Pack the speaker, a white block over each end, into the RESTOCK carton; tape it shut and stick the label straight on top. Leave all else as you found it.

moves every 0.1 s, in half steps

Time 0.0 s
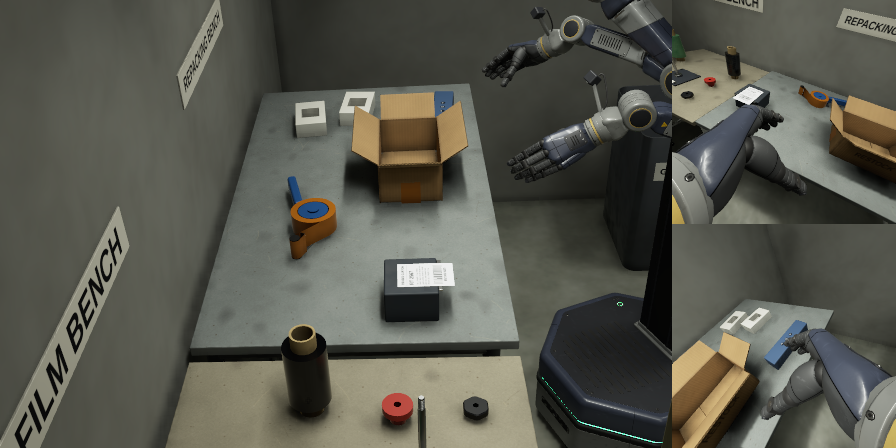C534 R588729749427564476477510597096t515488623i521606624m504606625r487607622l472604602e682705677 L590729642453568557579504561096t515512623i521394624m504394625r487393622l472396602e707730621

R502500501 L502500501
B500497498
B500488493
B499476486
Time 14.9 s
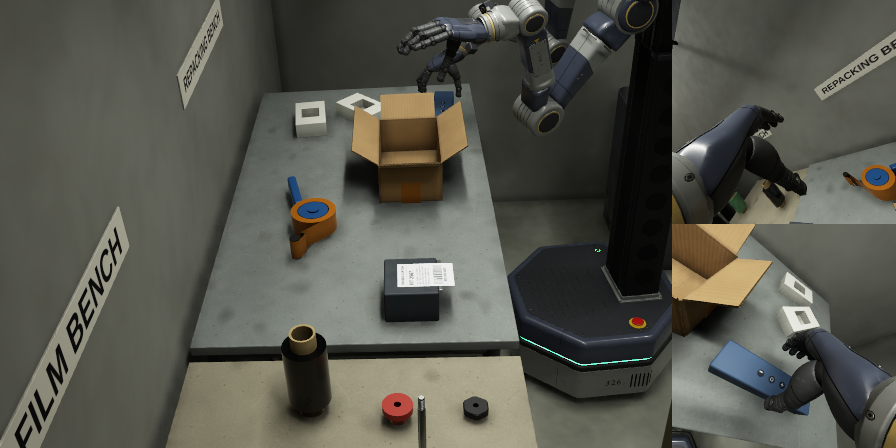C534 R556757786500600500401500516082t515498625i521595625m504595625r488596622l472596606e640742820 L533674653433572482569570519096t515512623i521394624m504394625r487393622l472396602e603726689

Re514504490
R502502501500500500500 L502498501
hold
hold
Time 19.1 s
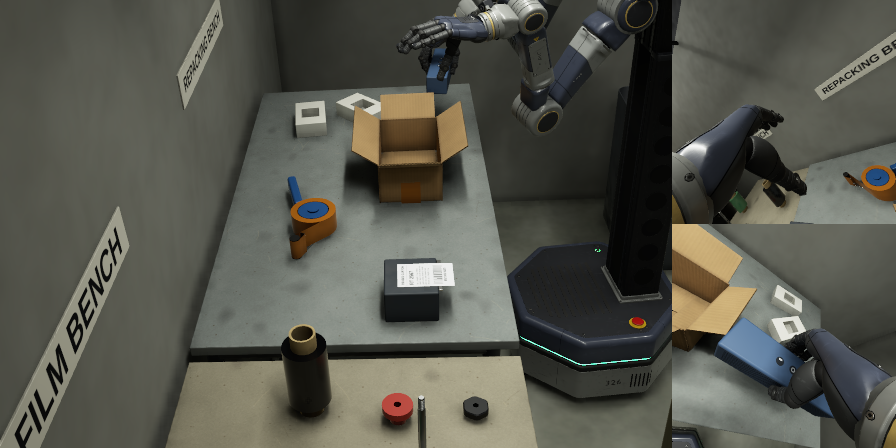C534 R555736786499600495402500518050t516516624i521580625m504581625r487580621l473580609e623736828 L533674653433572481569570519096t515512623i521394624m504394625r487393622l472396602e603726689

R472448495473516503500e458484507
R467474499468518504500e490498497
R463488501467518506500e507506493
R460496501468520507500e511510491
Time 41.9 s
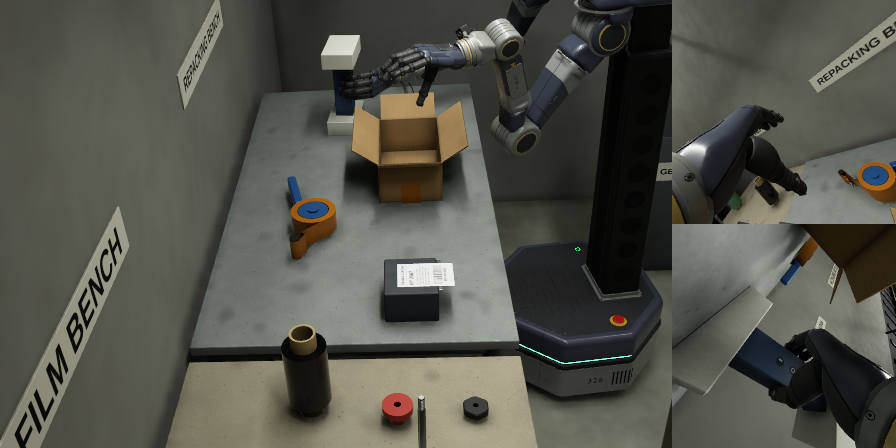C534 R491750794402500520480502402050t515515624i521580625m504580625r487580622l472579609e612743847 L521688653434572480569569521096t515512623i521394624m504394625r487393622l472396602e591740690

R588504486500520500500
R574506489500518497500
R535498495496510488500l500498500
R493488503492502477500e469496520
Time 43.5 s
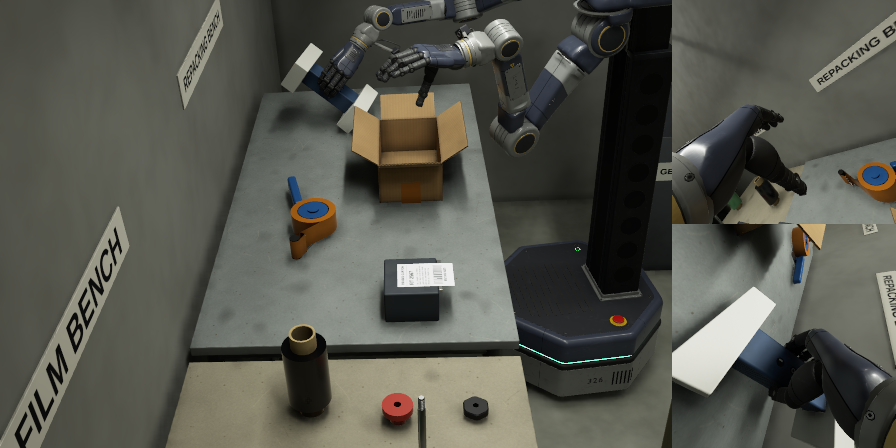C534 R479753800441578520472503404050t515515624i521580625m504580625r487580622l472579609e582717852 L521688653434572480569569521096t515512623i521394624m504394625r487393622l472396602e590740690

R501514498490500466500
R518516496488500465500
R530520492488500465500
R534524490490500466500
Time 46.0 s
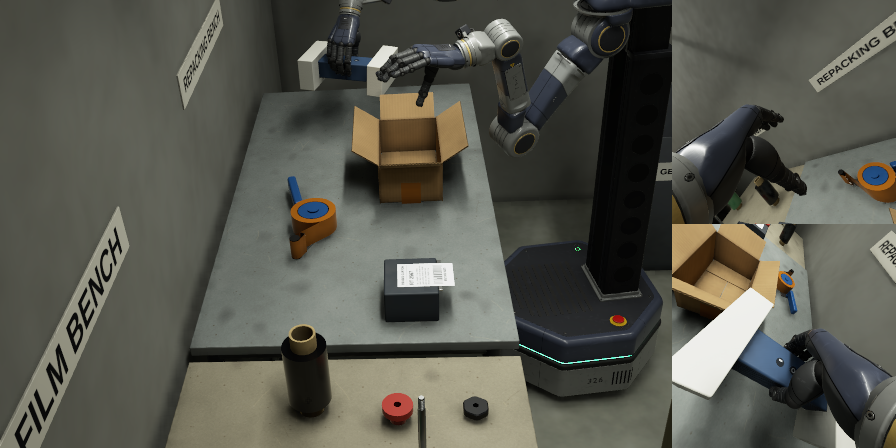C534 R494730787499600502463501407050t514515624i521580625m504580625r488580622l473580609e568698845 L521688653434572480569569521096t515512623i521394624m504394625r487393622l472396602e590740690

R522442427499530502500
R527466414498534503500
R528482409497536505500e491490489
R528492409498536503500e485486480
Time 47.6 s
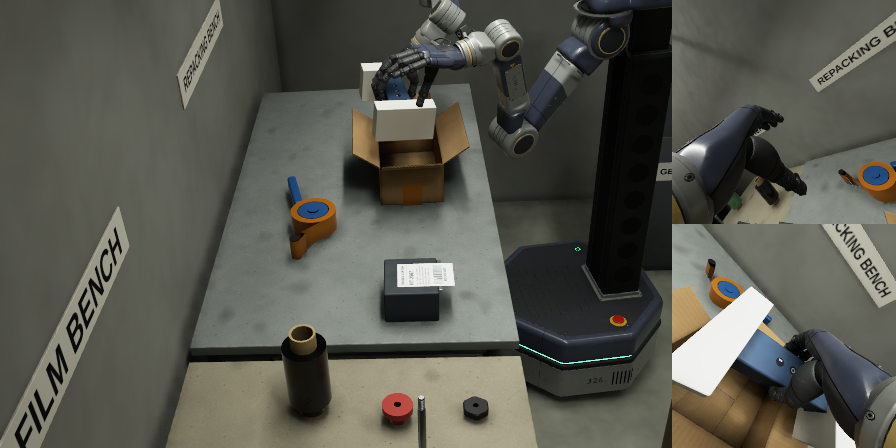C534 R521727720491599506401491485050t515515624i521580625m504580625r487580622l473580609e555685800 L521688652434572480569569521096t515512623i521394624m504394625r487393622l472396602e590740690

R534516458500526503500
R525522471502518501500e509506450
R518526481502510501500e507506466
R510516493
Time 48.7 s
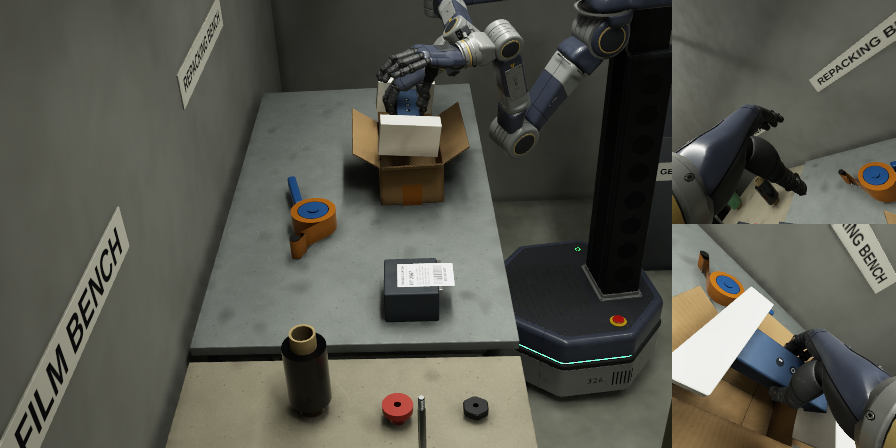C534 R527733713490599508400490500050t515515624i521580625m504580625r487580622l473579609e557687788 L521688652434572480569569521096t515512623i521394624m504394625r487393622l472396602e590740690

R502496504
hold
hold
R501466498498498499500
R500444493498494499500
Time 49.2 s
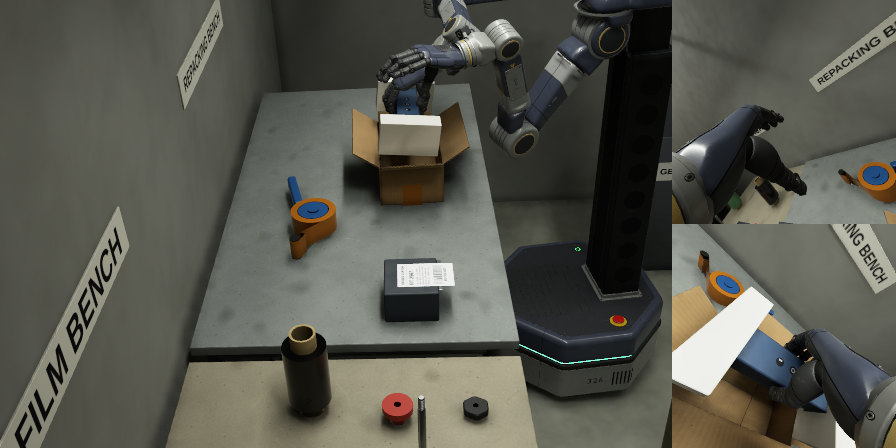C534 R527731713491599507400491499050t515515624i521580625m504580625r487580622l473579609e557686788 L521688652434572480569569521096t515512623i521394624m504394625r487393622l472396602e590740690

R499468492500494497500
R500508493500494497500
R501530498
R500530503e500512500
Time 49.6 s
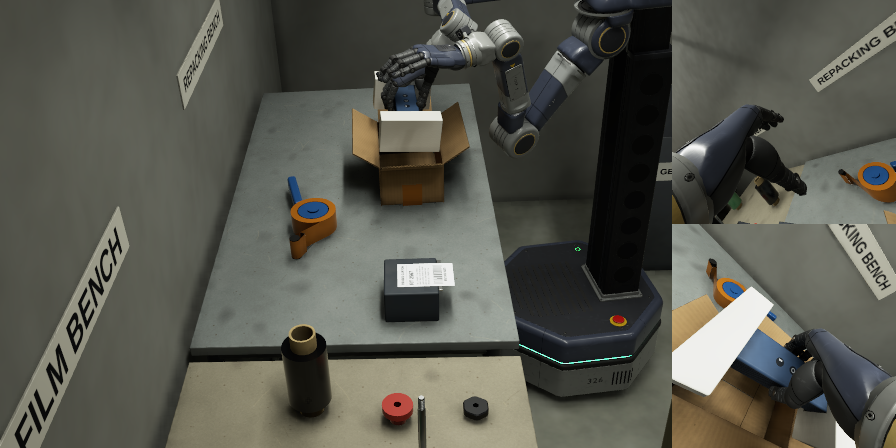C534 R526731711492599507400492495050t515515624i521580625m504580625r487580622l473579609e557687788 L521688652434572480569569521096t515512623i521394624m504394625r487393622l472396602e590740690

R503518502e500502500
R503502502
hold
hold
hold
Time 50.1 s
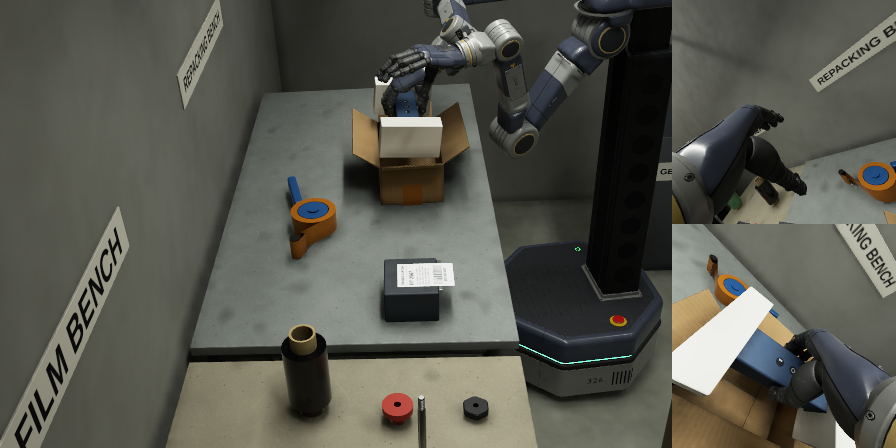C534 R526734711492599507400492495050t515515624i521580625m504580625r487580622l473579609e557687788 L521688652434572480569569521096t515512623i521394624m504394625r487393622l472396602e590740690

R503510502
R503524502499502502500
R503528502
R503524500
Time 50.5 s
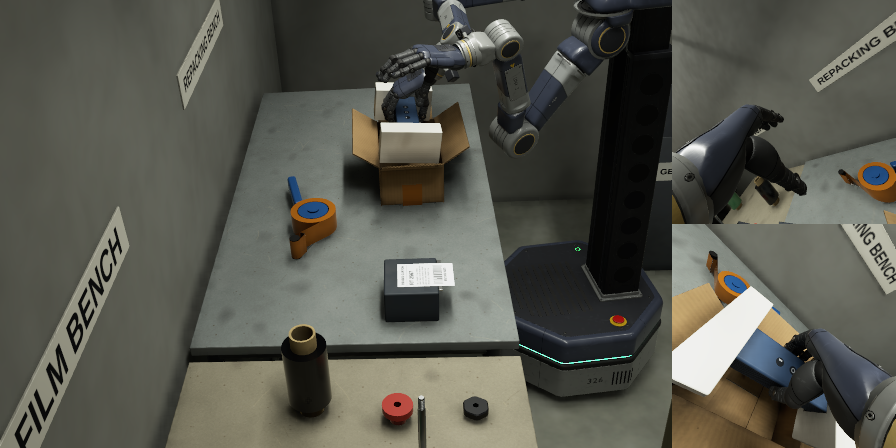C534 R527738711491599506400491496050t515515624i521580625m504580625r487580622l473579609e557690788 L521688652434572480569569521096t515512623i521394624m504394625r487393622l472396602e590740690

R508514486
R513506475
R512506484493500500500
R508510503487500501500
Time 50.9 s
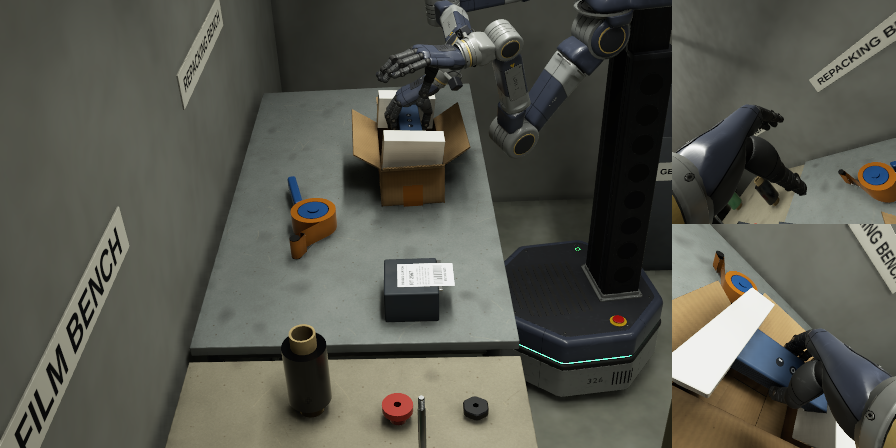C534 R528742707491600504400492496050t515515624i521580625m504580625r487580621l473579609e558692785 L521688652434572480569569521096t515512623i521394624m504394625r487393622l472396602e590740690

R508504513489502502500
R512500511496504499500
R507504505498504489500
R497512500500502483500e501502498
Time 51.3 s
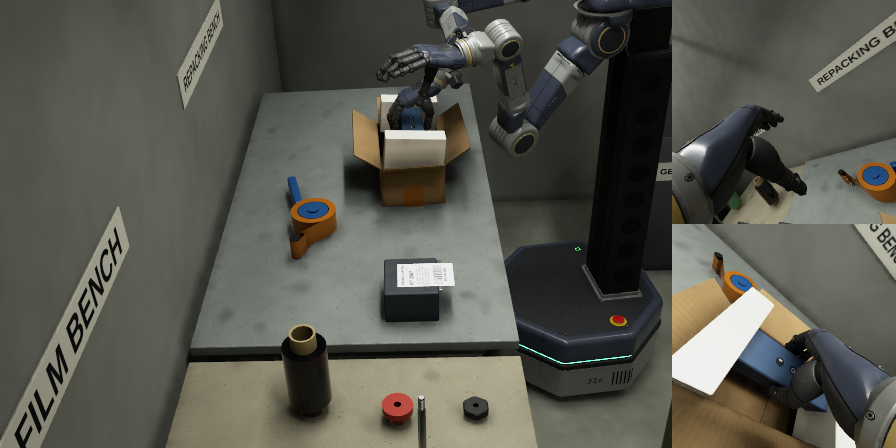C534 R529744708492600499400492499050t515515624i521580625m504580625r487580621l473579609e557695788 L521688652434572480569569521096t515512623i521394624m504394625r487393622l472396602e590740690

R490524503500500483500e502508501
R493538507501500488500e503520502
R497558508e505528503
R501568506e507534500
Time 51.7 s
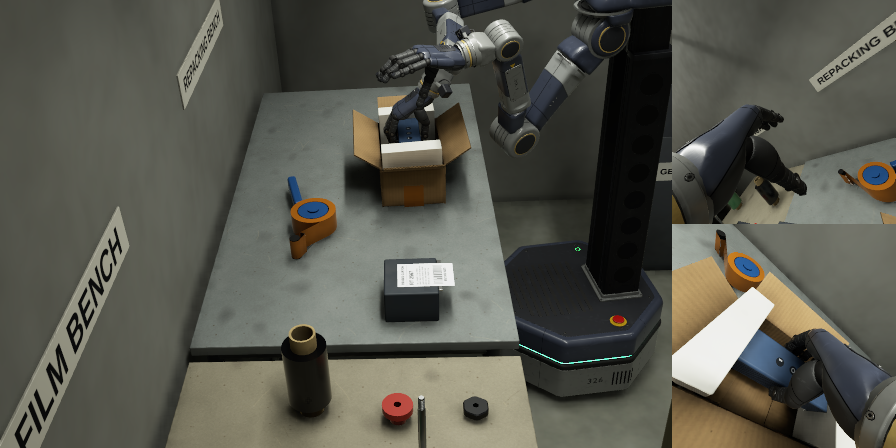C534 R528753709503600500400503499050t515515624i521580625m504580625r487580621l473579609e558698788 L521688652434572480569569521096t515512623i521394624m504394625r487393622l472396602e590740690

R502562504e507530500
R502546504e506522499
R500526503e504512501
R502512501e503506500
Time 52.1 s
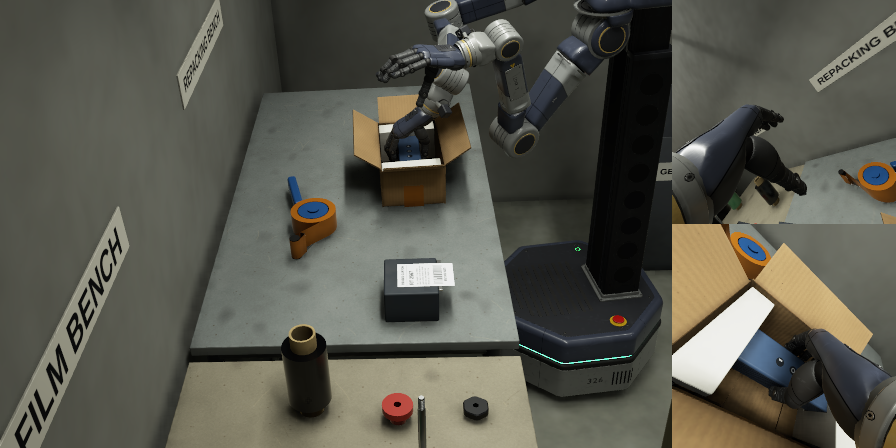C534 R528765709503600500400503499050t515515624i521580625m504580625r487580621l473579609e559704788 L521688652434572480569569521096t515512623i521394624m504394625r487393622l472396602e590740690

R502502501e502502501
R503498502e500500500
hold
hold
R502496501t500531492i500484497m500492498r501496500
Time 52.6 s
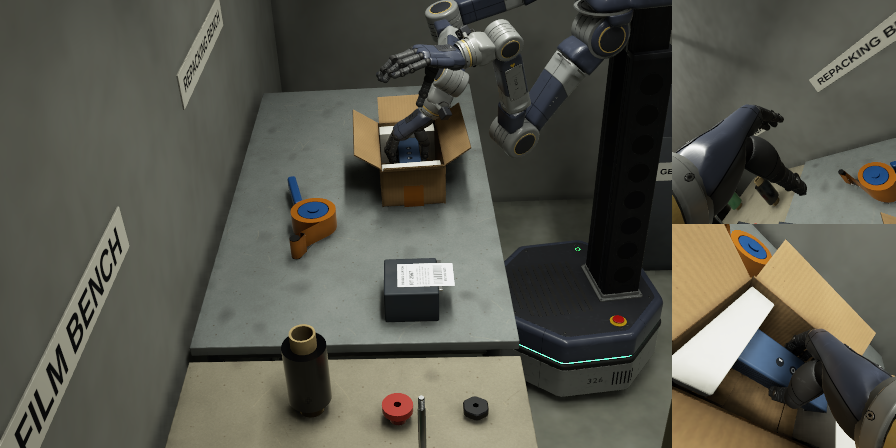C534 R528766709503600500400503499050t515515624i521580625m504580625r487580621l473579609e560704788 L521688652434572480569569521096t515512623i521394624m504394625r487393622l472396602e590740690

Rt500511499i500494500m500497500r500499500l500499500
Rt500499500i500501500m500501500r500501500l500501500
Rt500498500i500502500m500502500r500502500l500502500
R502496504498500499500t500498500i500503500m500504500r500504500l500504500
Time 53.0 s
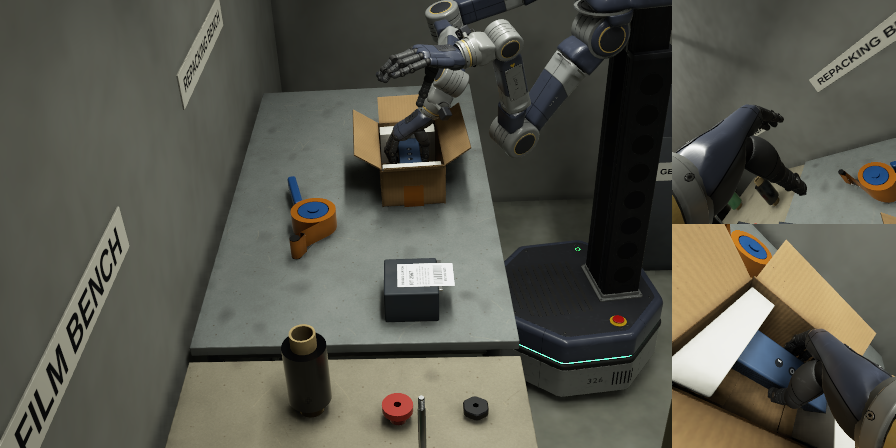C534 R528766709503600500400503499054t515512625i521582625m504582625r487581622l473580609e560704788 L521688652434572480569569521096t515512623i521394624m504394625r487393622l472396602e590740690

Rt500497500i500504500m500504500r500505500l500505500
R502500504500500500500t500487499i500511500m500511500r500511500l500511499
R502500501t500489500i500509500m500509500r500509500l500510499
Rt500493500i500505500m500504500r500505500
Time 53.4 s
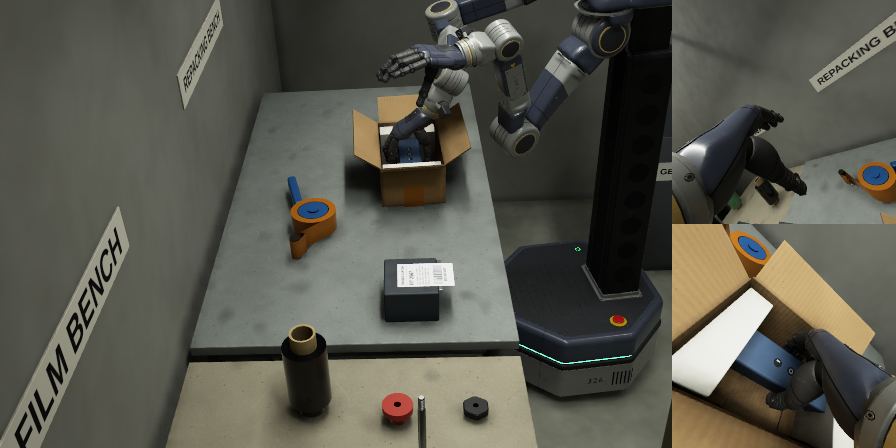C534 R528766709503600499400503499070t515505624i521589626m504590625r487590622l473590609e560704788 L521688652434572480569569521096t515512623i521394624m504394625r487393622l472396602e590740690

Rt500499500
Rt500501500m500499500
hold
Rt500501500
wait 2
R503470502
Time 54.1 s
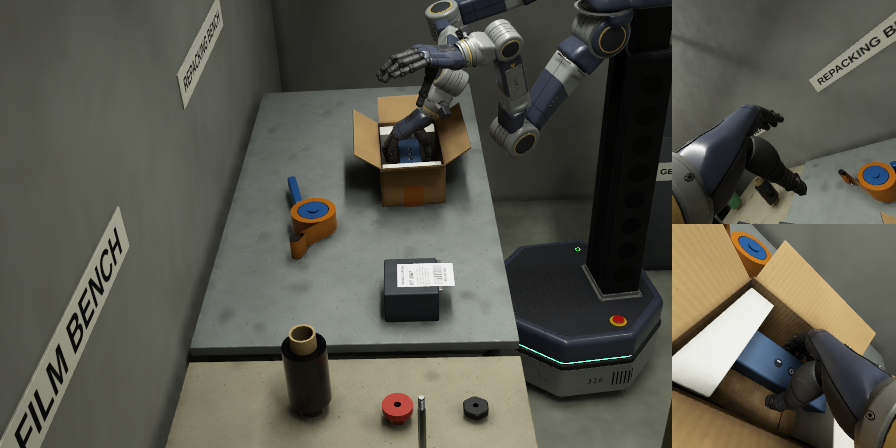C534 R528765709504600500400504499075t515502624i521592626m504591625r487592622l473592608e560704788 L521688652434572480569569521096t515512623i521394624m504394625r487393622l472396602e590740690

R503438502
R500414503e489458505
R500402503e489450505
R502396501e492448501
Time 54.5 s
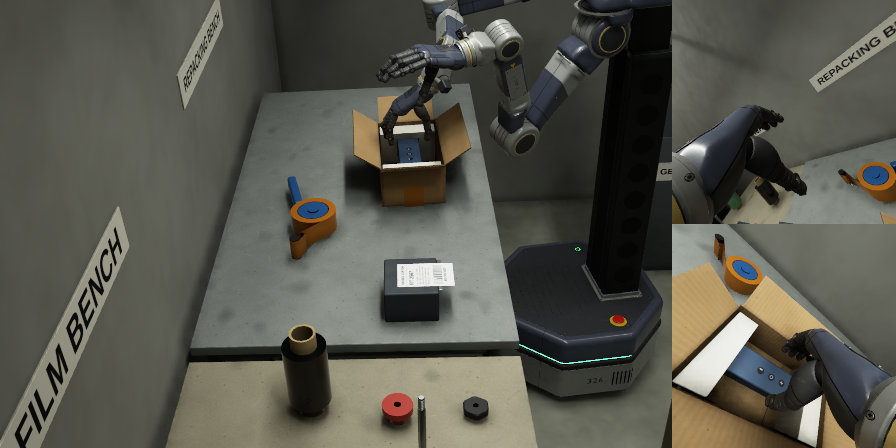C534 R528746709503600499400503499075t515502624i521592626m504591625r487592622l473592608e558696789 L521688652434572480569569521096t515512623i521394624m504394625r487393622l472396602e590740690

R502404501e495454494
R503440502
R503478502
hold
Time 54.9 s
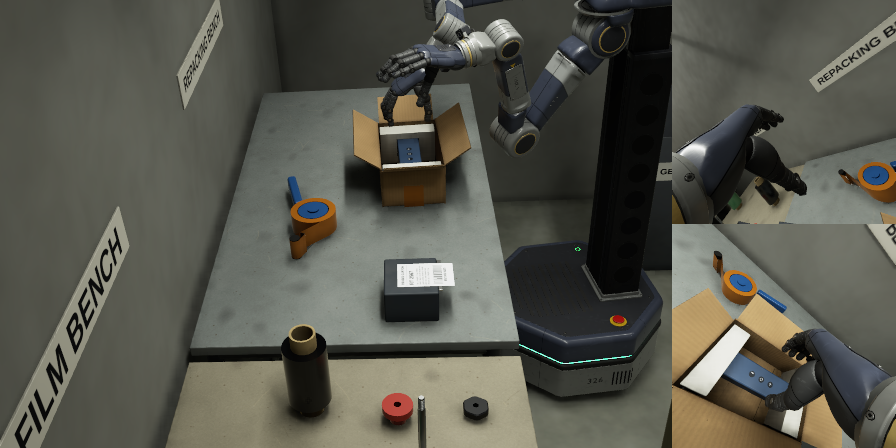C534 R528735709503600499400503499075t515502624i521592626m504591625r487592622l473592608e557690789 L521688652434572480569569521096t515512623i521394624m504394625r487393622l472396602e590740690

hold
hold
hold
R500500503
hold
R500500503
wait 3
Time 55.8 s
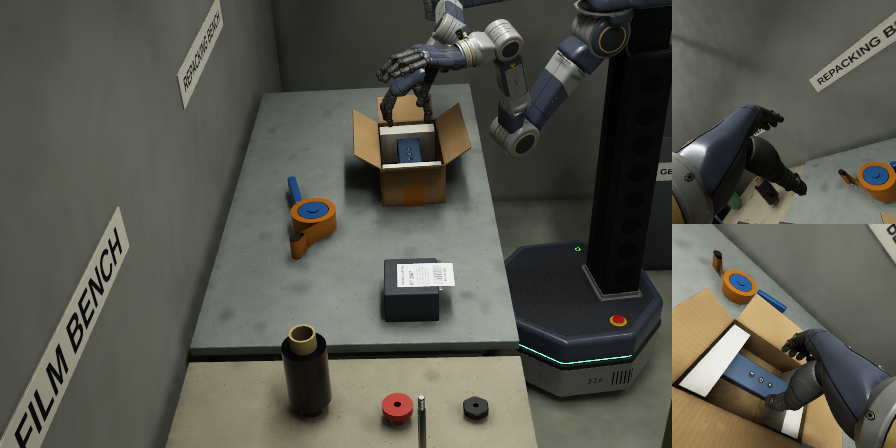C534 R528736709503600499400503499075t515502624i521592626m504591625r487592622l473592608e557690789 L521688652434572480569569521096t515512623i521394624m504394625r487393622l472396602e590740690

B499503497
B494511489
B488523477
B482534465
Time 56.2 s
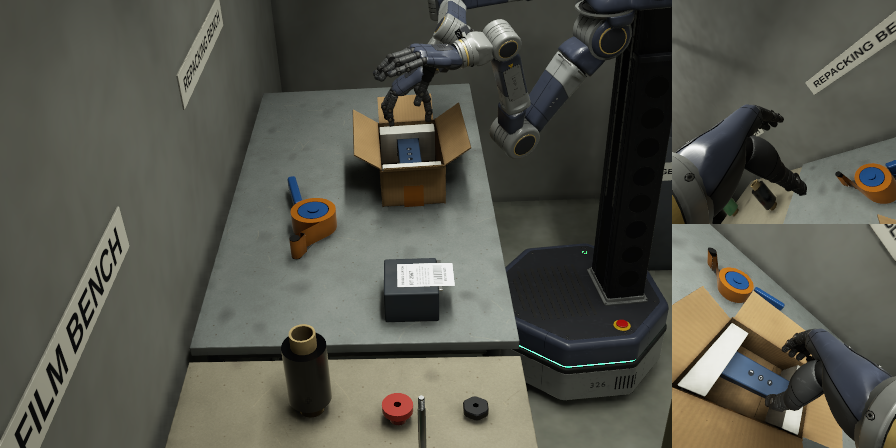C534 R528736710504600499400504503075t515502624i521592626m504591625r487592622l473592608e561690787 L520688654433572482570569518096t515512623i521394624m504394625r487393622l472396602e591740688

B478544456
B475550450
B473554446
B472556444
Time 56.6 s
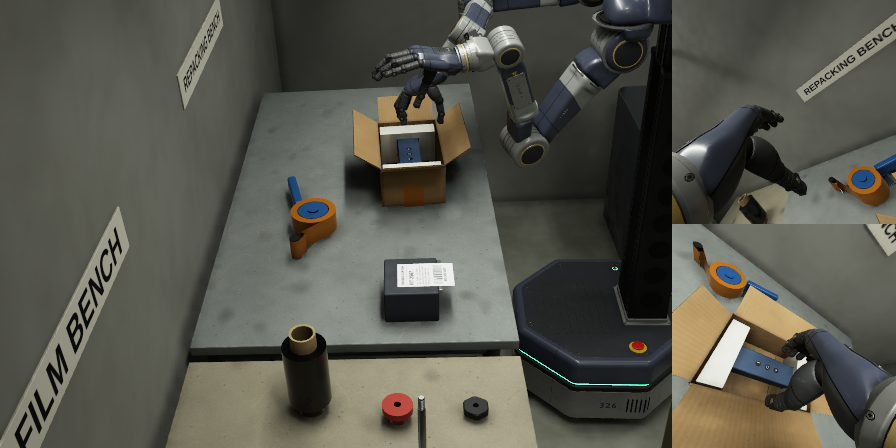C534 R537736707503600499402503520075t515502624i521592626m504591625r487592622l473592608e579690780 L519688653431572494572569506096t515512623i521394624m504394625r487393622l472396602e594740677

B473554445
B476549450
B479542458
B484533467
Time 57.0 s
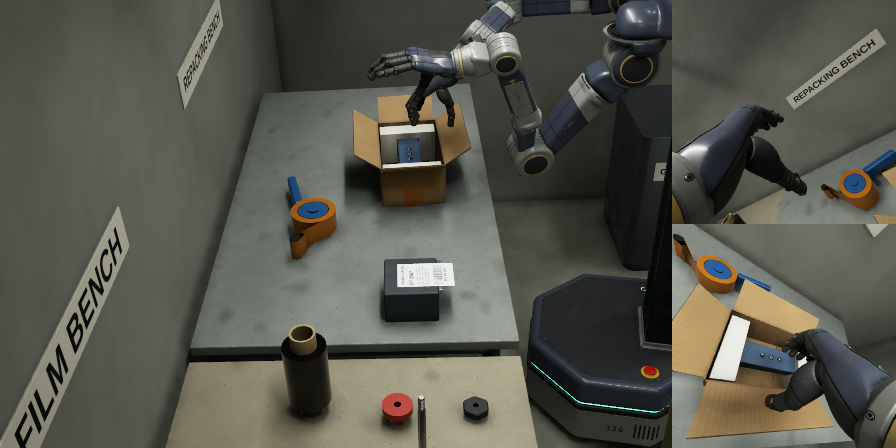C534 R542736704503600499406503533075t515502624i521592626m504591625r487592622l473592608e595690770 L517688652431572504572569496096t515512623i521394624m504394625r487393622l472396602e595740666

B489521477
B495509489
hold
hold
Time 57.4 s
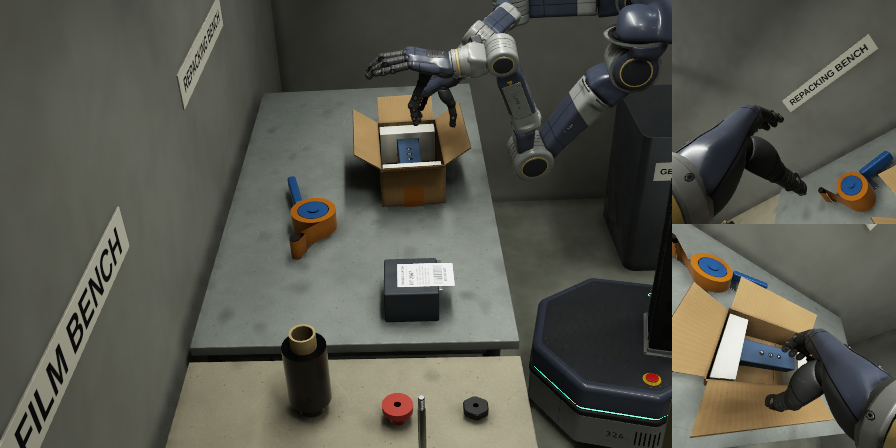C534 R543736705503600498407503536075t515502624i521592626m504591625r487592622l473592608e600690768 L516688654431572506572569494096t515512623i521394624m504394625r487393622l472396602e594740664

hold
hold
hold
hold
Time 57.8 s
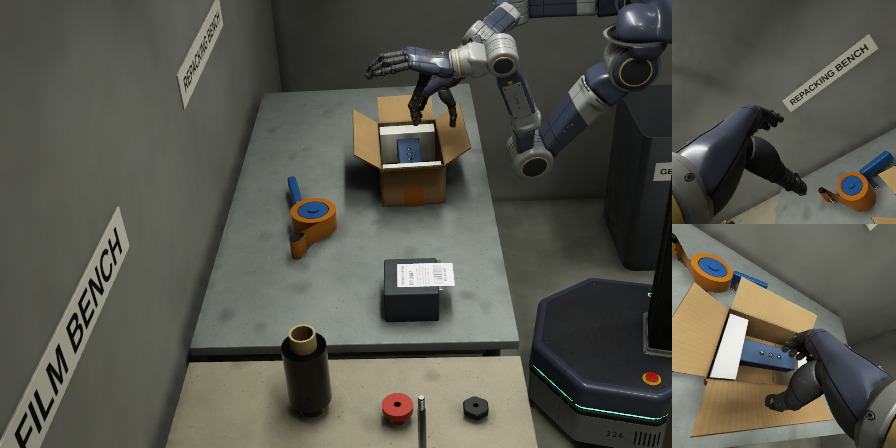C534 R543736704503600498407503536075t515502624i521592626m504591625r487592622l473592608e600690768 L517688653431572506572570494096t515512623i521394624m504394625r487393622l472396602e594740664

hold
hold
R494482515500494503500t500507500i500494500m500493500r500494500l499493501 L501492506500504497500t500494501i500506501m500507500r500507500l500505503
R488470528502488504500t500512500i500489500m500488500r500489500l499487501 L499488504500508497500t500489501i500512501m500512500r500512500l500509505
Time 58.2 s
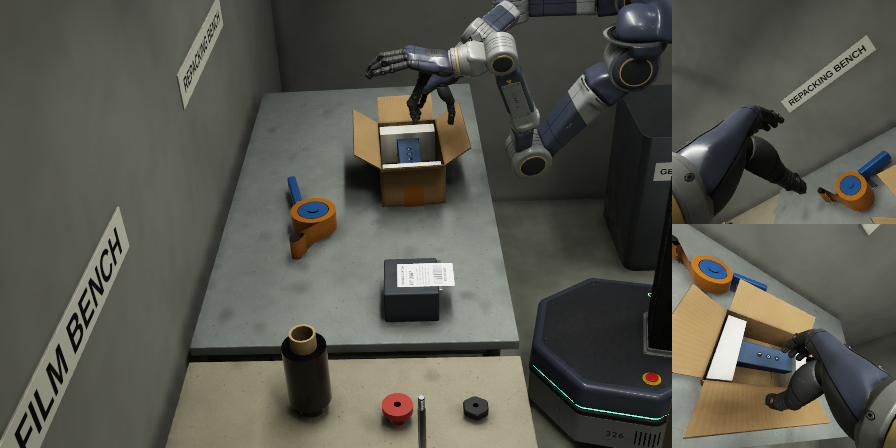C534 R542733706502600499406502533067t515506624i521588626m504587625r487589622l473587610e600689769 L516687654432573507572569492095t515508624i521399625m504398625r488397622l472398604e594739663

R479476544501480506500t500512500i500489500m500488500r500489500 L499502509499514494500t500488501i500513501m500512500r500512500l500509504
R474490555501472508500t500511500i500489500m500488500r500488500 L496524512499518492500t500487500i500511500m500512500r500512500l501510504
R471498562501468508500t500510500i500488500m500488500r500488500l500493499 L496540512498520489500t500488500i500511500m500512500r500512500l501508503
R469502564501466508500t500509500i500488500m500488500r500488500l500489500e526508567 L499546512498522489500t500488500i500511500m500512500r500512500l500513502
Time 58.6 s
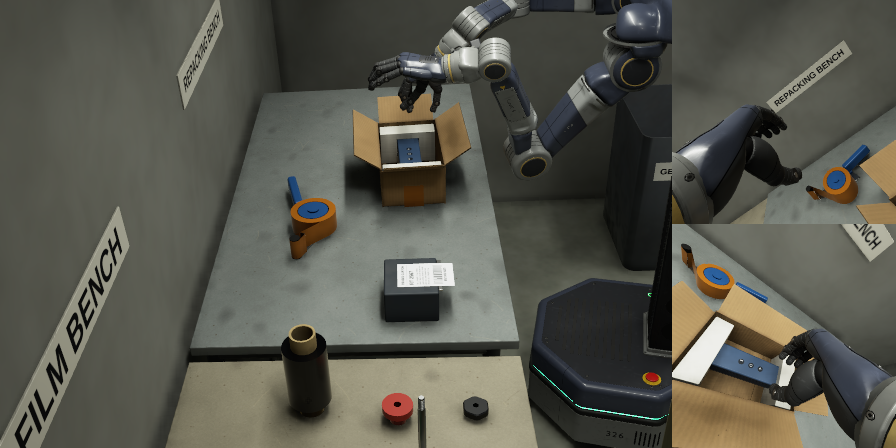C534 R535732718497600500401497513038t515520624i521573626m504571625r487573622l473575609e603690781 L515694657438577515575563481063t515492624i521415626m504414625r488414622l473411609e593739661

R469502564500466510500t500510500i500487500m500488500r500487500l500489500e530506568 L499548512497522490500t500488500i500511500m500512500r500512500l500514501
R471502562499468512500t500510500i500488500m500495500r500489500l500490500 L500548510497522490500t500489500i500512500m500512500r500512500
R474502560499468512500t500511500i500493500m500494500r500494500l500495500 L501550508495522489500t500490500i500512500m500512500r500512500l500509499
R476502559499466512500t500503499i500496499m500497499r500496500l500496500 L503548507495522489500t500491500i500513500m500512500r500512500l500510500
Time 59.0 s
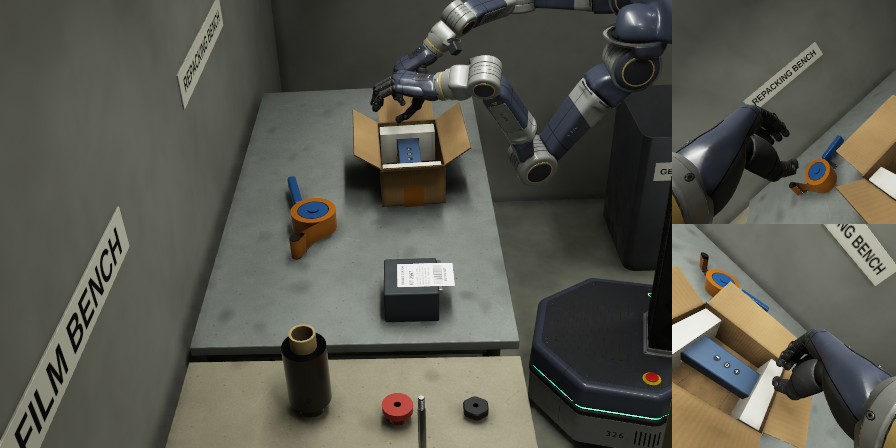C534 R528732731489599498401489487015t515532625i521560626m504562626r487562622l473564609e610692795 L515705659448582522575557467035t515479625i521429626m504429625r488429622l472426609e595741659

R478504558499466512500t501513496i500491497m500493498 L504548505495522489500t500491500i500513500m500512500r500512500l500511500
R481504558497466510500t500502499i500498499m500499499 L507550505494522491500t500490500i500507500m500505500r500505500
R484504557496466509500t501511497i500495498m500498499 L506550502494522491500t500491500i500505500m500506500r500505500l500505500
R485502556496466509500t501515495i499493498m500497499 L507548500494522491500t501492498i500506498m500503499r500503500l500504500
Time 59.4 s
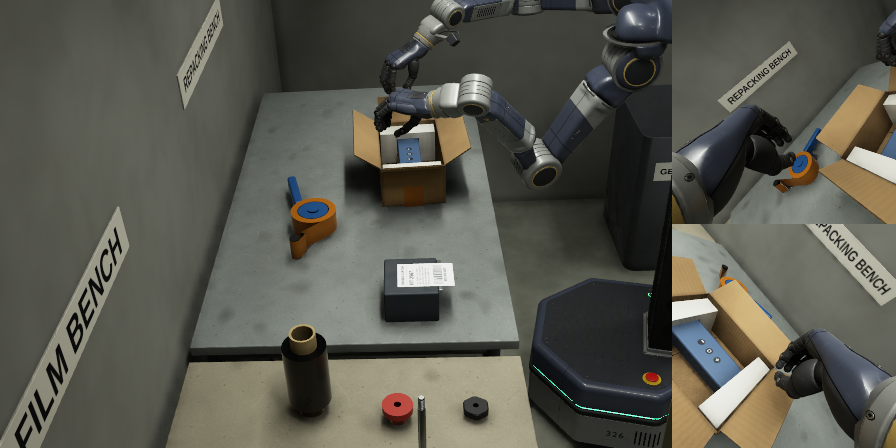C534 R523733744483598492409481463001t516540622i521554623m504558624r487560622l473562609e618697804 L516716660458587527573550452014t515468625i521440626m504439626r487438622l472436609e597743657

R488504555497466510500e523522519 L508548499494522491500t500498500i500502500m500503500
R492504556497466510500t499491503i500506502m500502501 L510550497494522491500t500494498i500503499m500502499
R495506555496466509500m500504502 L510550497494522491500t501486496i500506498m500504499
R498510555494466508500m500503502 L509548494493522493500t500501500i500498500m500500501
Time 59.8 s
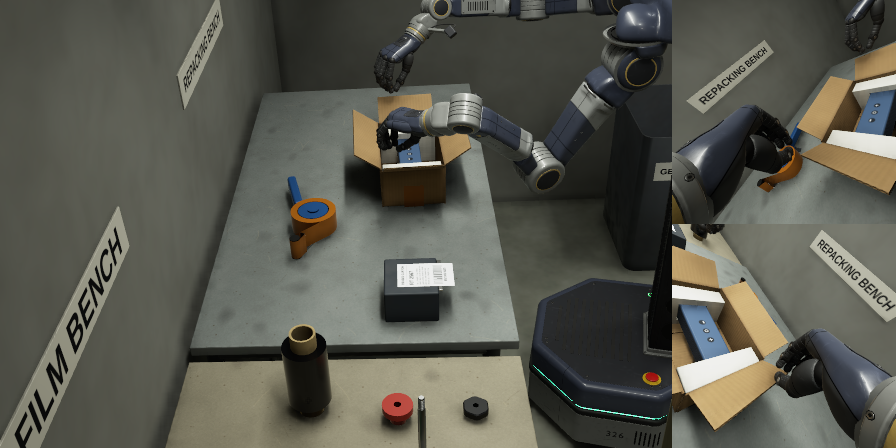C534 R521735755479596484422474443008t515536623i521559625m504559625r487560622l473562609e622703807 L518728659469591529566542438000t516458622i521446624m504442624r488440622l472438609e598744654

R500516556494464508500 L509548491491522491500t499505502i500496501m500499501
R503522554494466508500 L510550490491520491500
R506530541495472507500 L509552491493516495500
R505538531497478505500 L506554495495514497500
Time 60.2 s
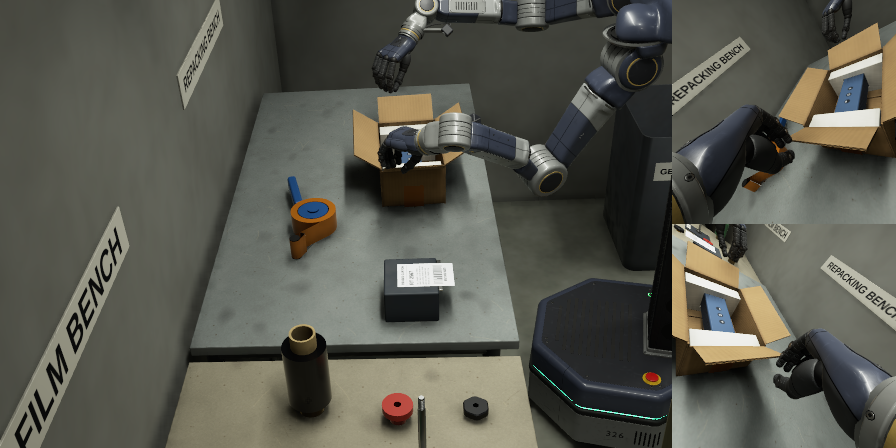C534 R521740765479594475439467428010t515534624i521560625m504559625r487560622l473562609e622709804 L520739657477593528559536427010t515466624i521441625m504441626r488440622l472438609e599744651

R504540518498488503500 L505552496
R504538508e497508490 L504544498
R503522502 L504524498
R503506502 L503508500
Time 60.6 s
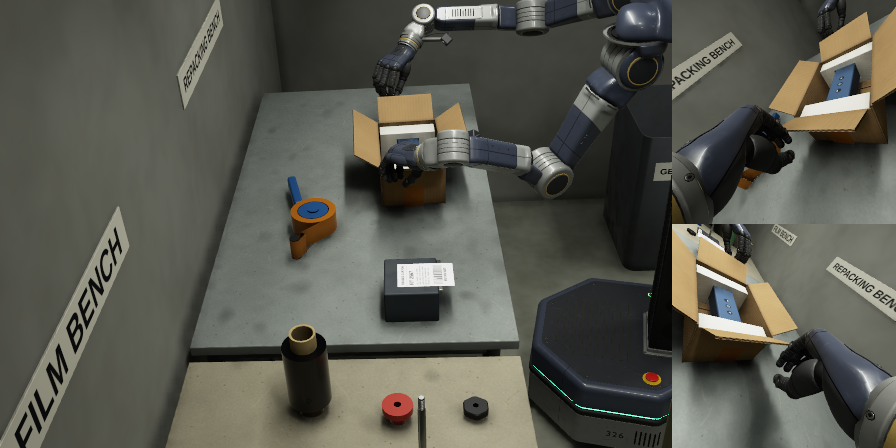C534 R521747767479594473441466427010t515534624i521560625m504559625r487560622l473562609e622711802 L520747656478594528558535426010t515466624i521442625m504441626r488440622l472438609e602746651

hold
hold
R500486468499494502500 L506486526500504500500
R501472437498490503500 L510474549502506501500i501498501
